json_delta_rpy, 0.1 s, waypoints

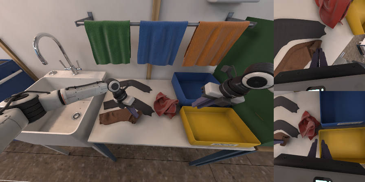R 440 -320 961, 29 11 -95, -22 -96 -17, 18. L 458 7 832, -13 -44 -89, -51 -74 44, 4. Base. Head 0 45. Camera 151 0 1360, 71 0 -71, 0 -100 0

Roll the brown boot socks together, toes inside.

{"right": {"position": {"x": -0.1, "y": 0.4, "z": 0.5}, "rotation": {"roll": -0.3, "pitch": 0.1, "yaw": -0.8}}, "left": {"position": {"x": 5.6, "y": 7.1, "z": 0.3}, "rotation": {"roll": -6.0, "pitch": 4.0, "yaw": 0.8}, "grip": 0.05}, "base": {"forward": 0.0, "left": -0.1, "turn_left": 0.0}, "head": {"pan": 0.1, "tilt": 0.0}}
